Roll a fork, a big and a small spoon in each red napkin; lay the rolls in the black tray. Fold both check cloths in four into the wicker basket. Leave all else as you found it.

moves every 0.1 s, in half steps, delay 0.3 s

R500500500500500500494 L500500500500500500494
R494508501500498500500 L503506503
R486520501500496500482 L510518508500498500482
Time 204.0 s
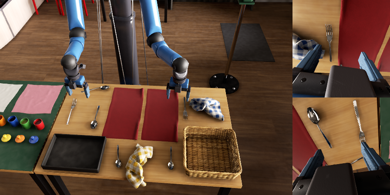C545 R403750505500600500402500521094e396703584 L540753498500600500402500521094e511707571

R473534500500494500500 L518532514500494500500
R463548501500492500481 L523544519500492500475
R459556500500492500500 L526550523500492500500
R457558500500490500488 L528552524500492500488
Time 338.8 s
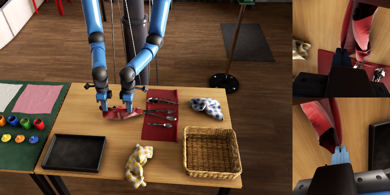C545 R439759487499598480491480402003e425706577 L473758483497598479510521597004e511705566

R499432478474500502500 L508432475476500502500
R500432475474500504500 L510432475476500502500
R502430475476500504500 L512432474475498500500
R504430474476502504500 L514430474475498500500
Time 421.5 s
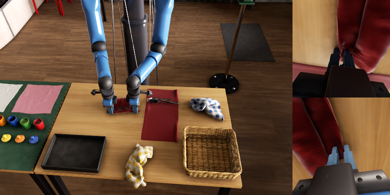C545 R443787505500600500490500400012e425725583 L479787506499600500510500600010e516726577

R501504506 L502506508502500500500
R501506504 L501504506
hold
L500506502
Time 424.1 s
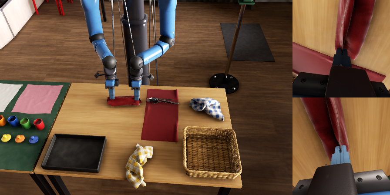C545 R444777525497595468491468406003e415729617 L482778522497594467509533594002e532729605

R500504510494500499500 L502502508494500501500
hold
hold
hold
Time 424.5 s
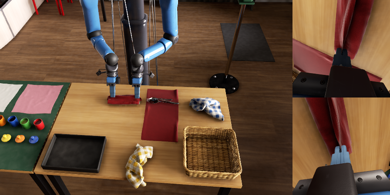C545 R444779529496590457491457410003e410727626 L482779526496591458509542590002e538727611

L500500500500500498500
hold
hold
R499504504 L501506504
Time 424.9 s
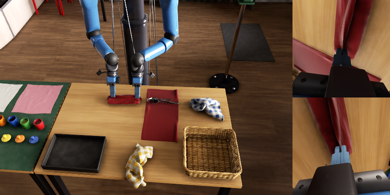C545 R444779530496590457491457410003e410727626 L482779526495590457509543590002e538727611

R500508508500500500512 L502510508500500500513
R500506508 L502506508
R499502506500500500514 L501502506500500500515
R501502512 L501500512
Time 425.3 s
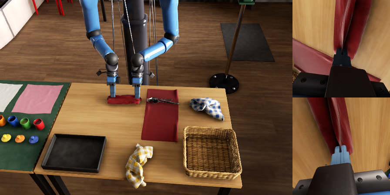C545 R444780530496590457491457410003e409727627 L482780527496590457509543590002e539727611

R503504520 L501500522
R502504526 L503504530
R502504526 L502506533
R502506526502500501500 L501504531502500500500
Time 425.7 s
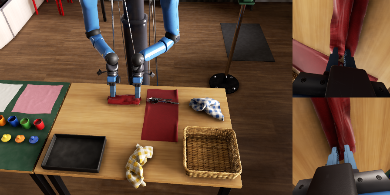C545 R445781533496590457491457410017e407726628 L483780530496590457509543590017e541727613

R502504524506500501509 L502502526506500501508
R501494514510500500500 L500496518512500499500
R499484504514500499523 L498486507514500499523
R498474499520500497500 L496476499520500499500
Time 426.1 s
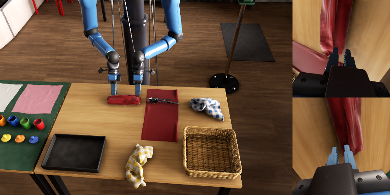C545 R445782539496591459491458409017e405725631 L483781537496591459509541591017e545726614

R495468495526500498540 L495470497526500498531
R493470487529500499500 L494472491528500497500
R493478479529500499531 L491478481526500498519
R493486469524500498500 L491486471524500498500
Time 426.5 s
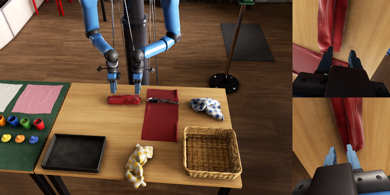C545 R445777540498595470491470405035e407726629 L483777537497595470509530595047e541727613

R493492463520500499514 L490492465522500499513
R494496466518500500500 L490496467518500498500
R493496473514500499504 L493496471514500499505
R495498481510502500500 L493496481510500500500
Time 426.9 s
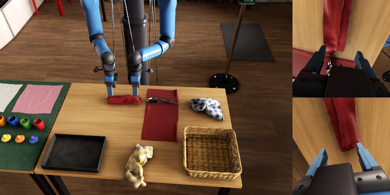C545 R443773534499599489491489401080e416729616 L481773533498599490510510599080e530729603

R497498488 L497498488
R499498494502500500500 L499498494502500500500
hold
hold
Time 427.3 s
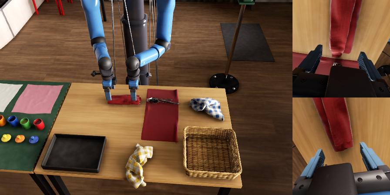C545 R442773528500600499490499401089e420729605 L479773527500600500510500600090e523729593

hold
R502508500500498500500 L500508500500498500500
R502518500 L500518502500496500500
R500526502500496500500 L501528504500496500500
R500534502500494500500 L500534502500496500500
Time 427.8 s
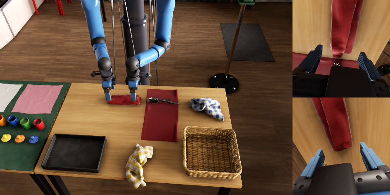C545 R441773528500600500490500400089e420729604 L479773527500600500510500600090e522729592

R500536502500494500500 L500538502500496500500
R500536502 L500536502500496500500
R500532500 L500532500
R500528500 L500526500
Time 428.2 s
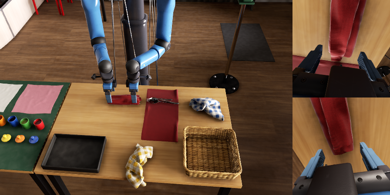C545 R442778528500600500493500400089e420729604 L479778527500600501507499600090e523729593

R500520500 L500518500
R500512500 L500512500
L500506500
R500500500
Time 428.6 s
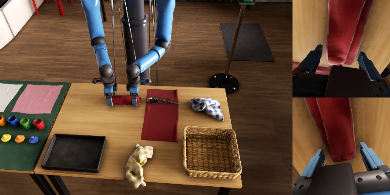C545 R442786528500600500495500400089e420729605 L479786527500600501505499600090e523729593

hold
R500500500500498500494 L500500500498498500494
hold
L500498500500500500500
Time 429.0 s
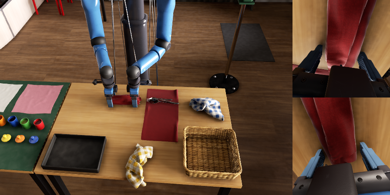C545 R442787528500600500495500400089e420729605 L479788527500600501505499600090e523729593

R500500500500500500494
R500500500500500500494
R500498502500500500494 L500500500500500500494
R500498502500500500494
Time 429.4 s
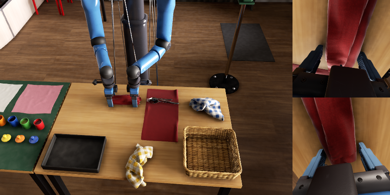C545 R442787528500600500496500400079e420729605 L479787527500600500505500600084e524729594

R500500500500500500494 L500500502500500500494
R500500500500500500494
R500500500500500500494 L500500500500500500494
R500500500500500500494
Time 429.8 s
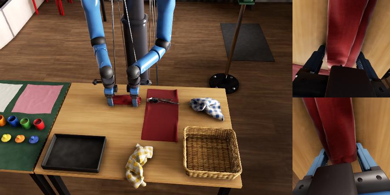C545 R442787528500600500496500400067e420729605 L479788527500600500504500600072e524729594

R500500500500500500494 L500500500500500500494
R500500500500500500494
R500500500500500500494 L500498500500500500494
hold
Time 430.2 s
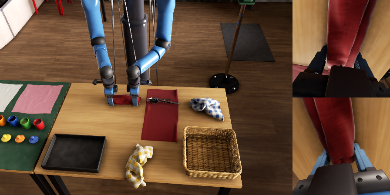C545 R442787528500600500496500400055e420729605 L479788527500600500504500600060e524729594

R500498500500500500494 L500500500500500500494
hold
R500500500500500500494 L500500500500500500494
hold
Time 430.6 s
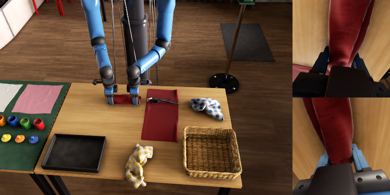C545 R442787528500600500495500400045e420729605 L479788527500600500504500600048e524729594

L500500500500500500494
hold
R500500500500500500494 L500500502500500500494
hold
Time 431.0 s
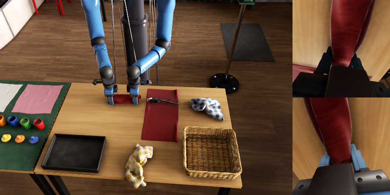C545 R442787528500600500496500400044e420729605 L479788527500600500504500600037e524729594

L500500500500500500494
L500500500
hold
hold
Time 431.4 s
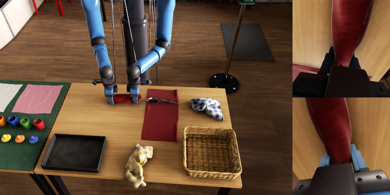C545 R442787528500600500496500400044e420729605 L479788527500600500504500600031e524729594

L500500500500502500494
hold
hold
hold
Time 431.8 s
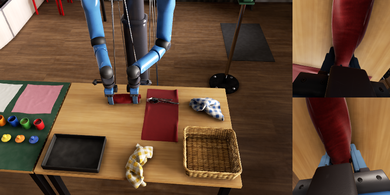C545 R442787528500600500496500400044e420729605 L479787527499600500504500600031e524729594

hold
hold
hold
L500502502
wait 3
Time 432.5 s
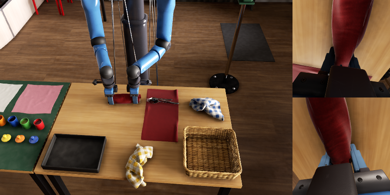C545 R442787528500600500496500400044e420729605 L479787527499600500505500600031e524729594

hold
hold
hold
hold
hold
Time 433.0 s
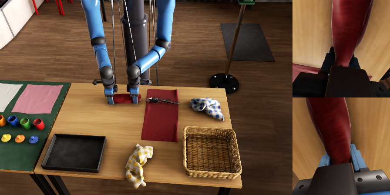C545 R442787528500600500496500400044e420729605 L479787527499600500505500600031e524729594

hold
hold
hold
hold
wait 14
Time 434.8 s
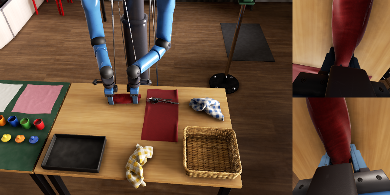C545 R442787528500600500496500400044e420729605 L479787527499600500505500600031e524729594

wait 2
R499484496 L499488496
R500468492 L500470492
R500452482498502500500 L500452482
R497442472 L497442472
R496448458496500501500 L496448458496498499500
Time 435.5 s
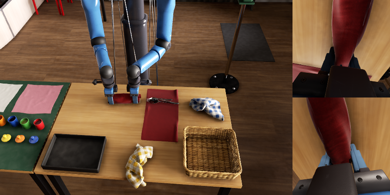C545 R442785528500600500496500400043e420729604 L479785527499600500505500600031e523729593

R495460444492500500500 L495460444492498500500
R494472433490500500500 L494472433490500500500
R495480429488500501500 L495480429487500499500
R495484427486502501500 L495484427487500499500
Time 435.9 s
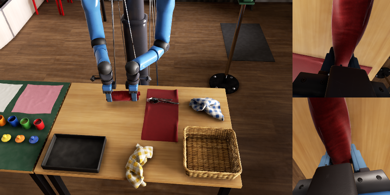C545 R441774520500600497496497400043e422728597 L478774519500600498504502600031e519728586

R493484430485500499500 L495484429488500501500
R495484429487500499500 L495484429486500501500
R495484429488500501500 L495484429486500501500
R493484430488500501500 L493484428488500501500
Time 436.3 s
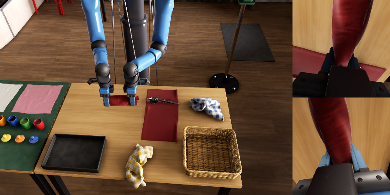C545 R439770504499599488495488401043e423726587 L476770503500599489505511599031e515726577

R493484430487500499500 L493484428488500501500
R495484429487500499500 L495484429487500499500
R495484429488500501500 L495484429487500499500
R493482430486500501500 L493482430488500501500
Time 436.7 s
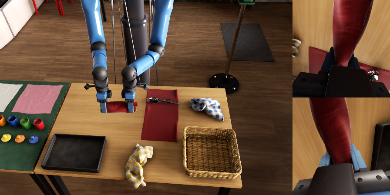C545 R438767490499598481496480402043e424724579 L475767489499598481504519598031e512724570

R493482430486500501500 L493482430486500501500
R495484429488500501504 L495484429486500501500
R495482429487500499500 L495484429488500501500
R495482429487500499500 L493484430488500501500
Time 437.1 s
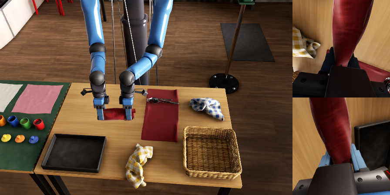C545 R436763472499595470496470405043e425719567 L473763471499596471504529596031e508718558

R493482430488500501500 L493482430487498499500
R493482430488500501500 L495482429487498499500
R495482429485500499500 L496482431488500501500
R495482429485500499500 L496482431486500501500
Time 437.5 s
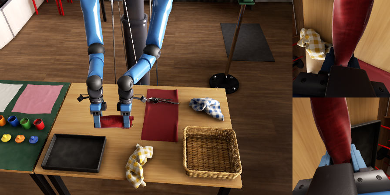C545 R435760458499593463496463407043e425714559 L472760457498593463504537593031e505714551

R496482431488500501500 L495482429486500501500
R494482432488500501500 L493482430488500501500
R494482432487500499500 L494484432488500501500
R494484440489500498500 L495486437488500501500
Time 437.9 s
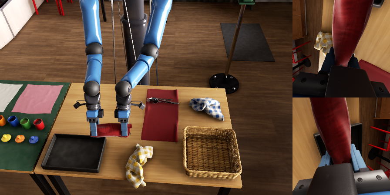C545 R433756442498589454496454411043e425707549 L470757441498589455504546589031e502706541

R496486450490500500500 L496486450490500500500
R497490464 L497488464494500499500
R499492478496500501500 L499492478496500499500
R500494490 L500494490
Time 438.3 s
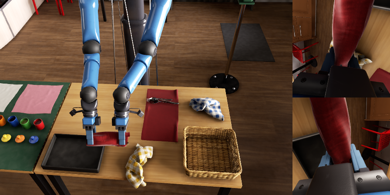C545 R431753427498585447497447415042e425695538 L469754425497585447503553585031e499694531

hold
hold
hold
hold
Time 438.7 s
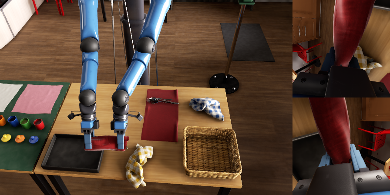C545 R431752421498583444497444417042e425688532 L468752419498583444504556583031e498685525

hold
B500498500
B500496499
B501495499
B501494498
B500493498
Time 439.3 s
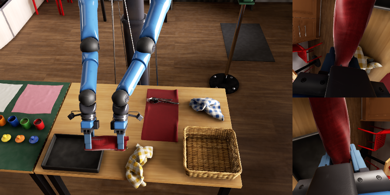C545 R431752421498583444497444417042e425688533 L468752420498583444504556583031e498685525

B500493498
B501492498
B501491498
B500491498
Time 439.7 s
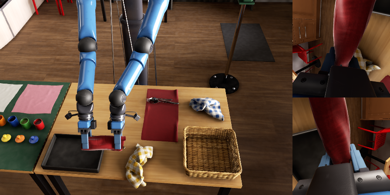C545 R427752421498583444497444417042e422688533 L464752420497583444504556583031e494685525

B500491497
B500490497
B501489497
B501489497
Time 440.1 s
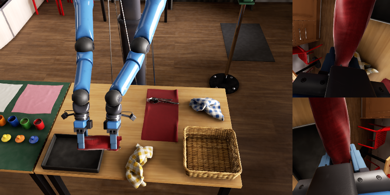C545 R422752422497583444496444417042e418688533 L459752420497583444504556583031e490685525

B501490497
B500491498
B500491498
B500491498
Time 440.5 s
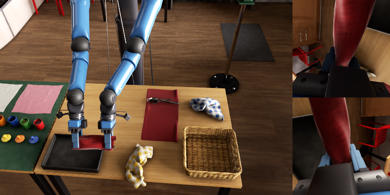C545 R415752423497583444495444417042e412688534 L452752420497583444505556582031e484685525

B501492498
B501493498
B500493498
L500500500 B500494498
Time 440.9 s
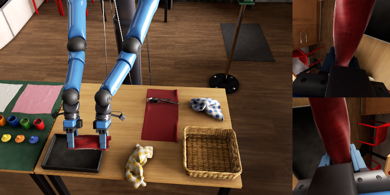C545 R410752423496583444495444417042e407688535 L447752421496583444506556582031e480685526

B500496499
B500497499
B500498499
hold
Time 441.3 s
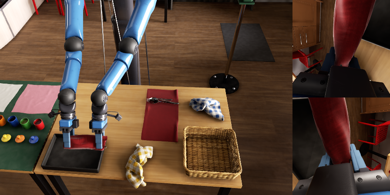C545 R405752424496583444494444417042e404688535 L442752421496583444506556582031e476685526

B500499500
B500497500
B501496499
B501494498
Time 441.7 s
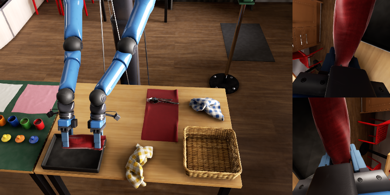C545 R404752424496583444494444418042e403688536 L441752421496583444507556582031e475685526

R498498500 B500492498
B500491498
B500491498
B501491497
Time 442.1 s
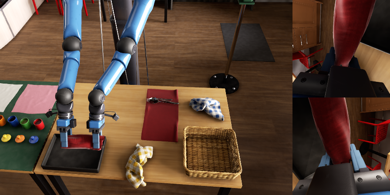C545 R402752424496583444494444418042e401688536 L439752421495583444507556582031e473685525

B501491497
B501491498
B500492498
B500493498
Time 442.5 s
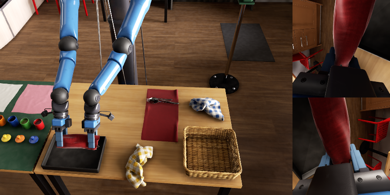C545 R395752425495583444493444418042e395688537 L432752422495583444508556582031e467685526

B500495498
B500496499
hold
hold
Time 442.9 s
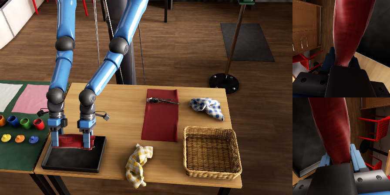C545 R391752425495583444493444418042e392688537 L428752422495583444508556582031e464685526

hold
hold
hold
hold
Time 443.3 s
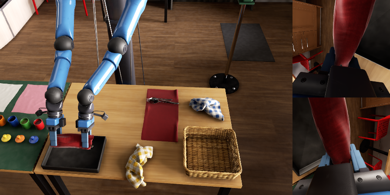C545 R390752426495583444492444418042e390688537 L427752422495583444508556582031e462685526

hold
hold
R500504500 L500504502e500506500
R500516502e500518500 L500516502e500518500
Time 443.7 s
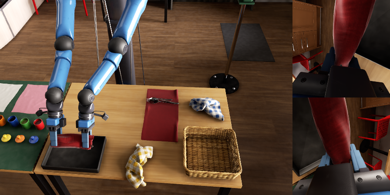C545 R390752426495583444493444418042e391688537 L427752422495583444508556582031e462685526

R500530502e500534500 L500530500e500530500
R500542500e500538498 L500542500e500536498
R500548498e501534496 L500550500e499532494
R500542500e500536498 L500544498e499534496
